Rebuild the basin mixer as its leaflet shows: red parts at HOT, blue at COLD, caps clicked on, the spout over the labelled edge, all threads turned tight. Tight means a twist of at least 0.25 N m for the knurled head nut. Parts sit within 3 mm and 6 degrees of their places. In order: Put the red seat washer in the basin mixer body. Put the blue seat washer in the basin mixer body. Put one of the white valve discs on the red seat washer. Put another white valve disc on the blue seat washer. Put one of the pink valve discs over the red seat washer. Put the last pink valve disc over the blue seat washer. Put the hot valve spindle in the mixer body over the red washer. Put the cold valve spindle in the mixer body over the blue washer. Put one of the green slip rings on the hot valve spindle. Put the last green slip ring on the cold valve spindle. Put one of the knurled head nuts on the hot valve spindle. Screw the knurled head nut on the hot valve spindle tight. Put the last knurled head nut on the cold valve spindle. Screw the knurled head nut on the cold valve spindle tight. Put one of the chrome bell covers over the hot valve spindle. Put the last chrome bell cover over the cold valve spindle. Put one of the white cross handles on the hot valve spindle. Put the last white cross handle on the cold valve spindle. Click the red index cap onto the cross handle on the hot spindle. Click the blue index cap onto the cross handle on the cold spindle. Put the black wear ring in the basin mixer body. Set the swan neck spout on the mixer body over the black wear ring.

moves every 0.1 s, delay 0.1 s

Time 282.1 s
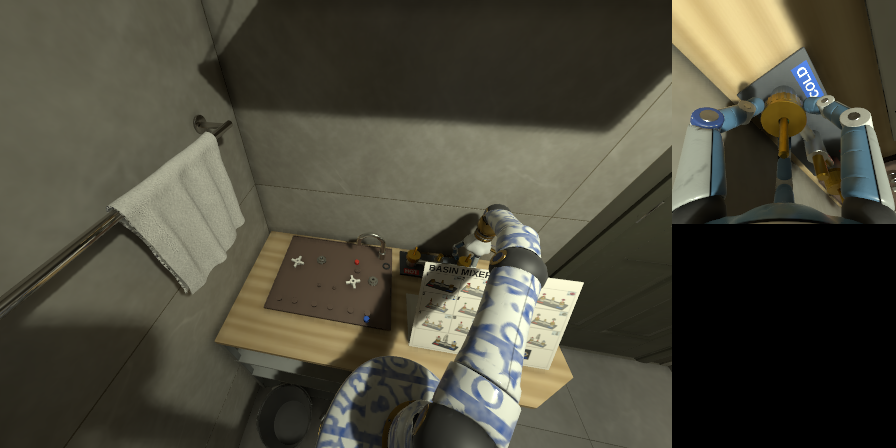C545 R632692385500600500400500492050t500466647i529516647m473517647e594604317

R500500500499554500500t500519494i480489491m517488492
R500500499500555500500t500519494i479488491m518487492
R499500500500555500500
R499500500500555500500m518487492
R499500500499554501500
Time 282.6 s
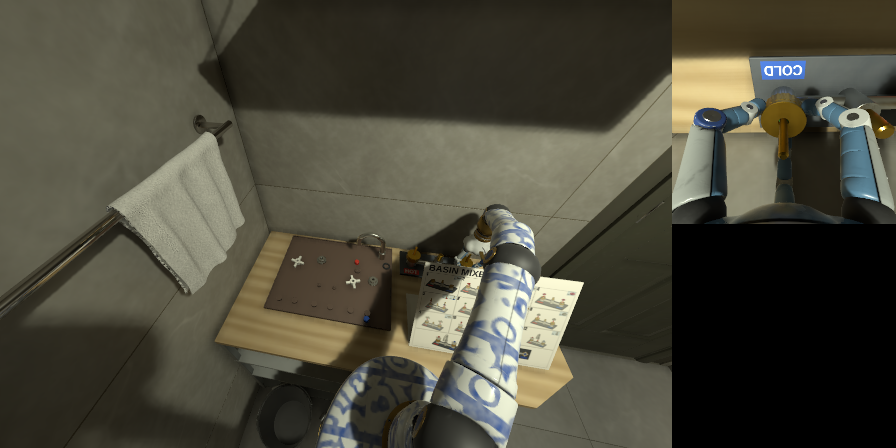C545 R632692385501600500432500573047t500468647i527516646m474517646e592603319

R499500500499554501500m518486492
R499500500500555500500
R499500499500553500500
R500499500500491500500
Ri477494491m514481491
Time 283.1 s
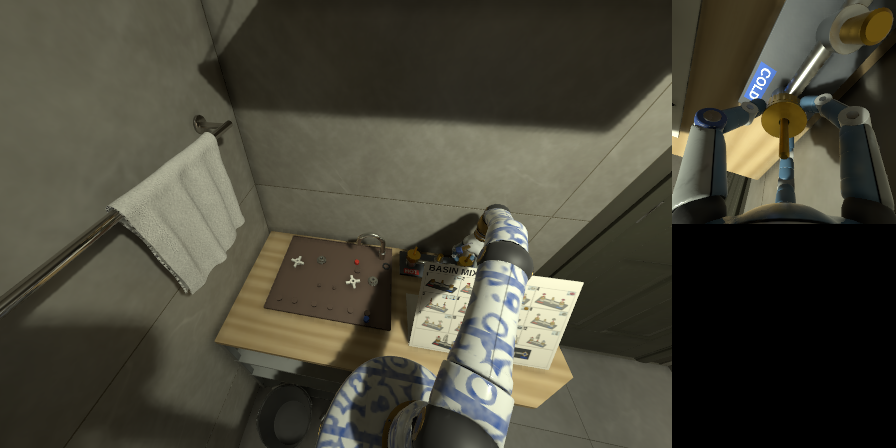C545 R632692385501600500514500599047t500469647i529512646m476520646e590603320

hold
Ri484488492m520487491
hold
R502499500500501500500i486487493
R502500500500509500500
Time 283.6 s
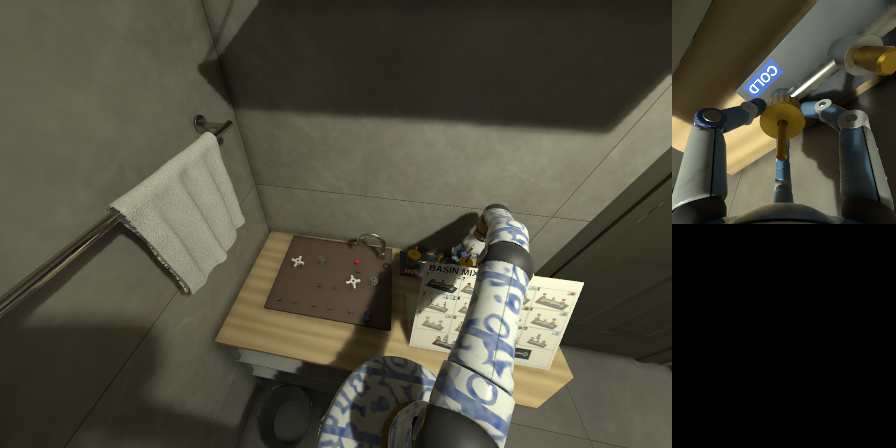C545 R632692385500600500489500599047t500469647i524516646m471515646e590603320

R502500500500517500500m522487491
R501499500500522500500
R500500500500522500500i481490492m519485491
R500500500500514500500i478492492m516483492
Ri476495491m513481492
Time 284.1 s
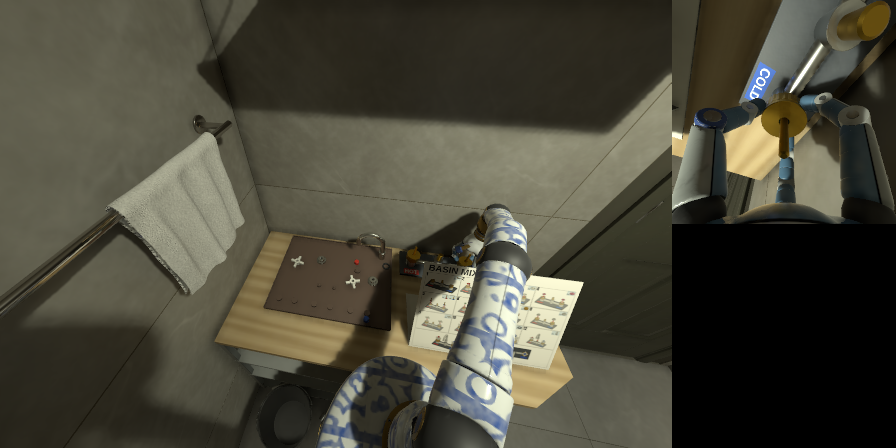C545 R632692385501600500520500598047t500469647i530511646m477519646e589604321

Ri475496491m512479492
hold
Rt500513495i483494494m512487494
R499500500500499500500t500505499i493499499m503495499
R499500500500496500500t500499500i501500500m500501500
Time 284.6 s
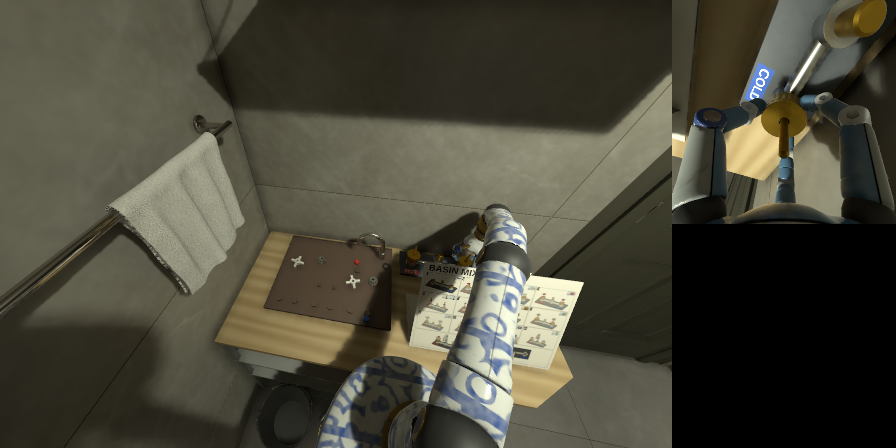C545 R632692385501600500520500598047t500468647i530511646m476519646e589604321

R499499500500492500500t500499500m499501500
R499500500500490500500t500499500i502501500m499501500
R499499500500492500500t500498500i502501500m499501500
R500499500500494500500t500495500i504503500m496502500
R500499500i502504500m494500500
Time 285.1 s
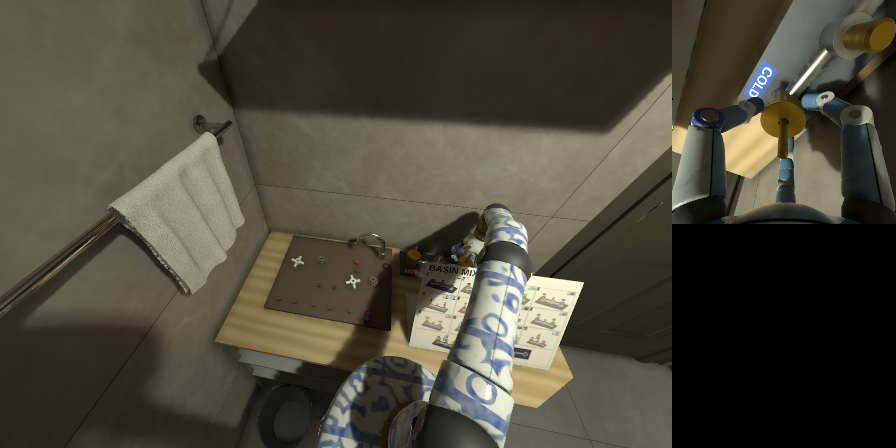C545 R632691385501600500505500600055t500464647i533513647m473521646e590603320

Rt500498499i500505500m495499500
Rm497498500
hold
Ri499501500
hold
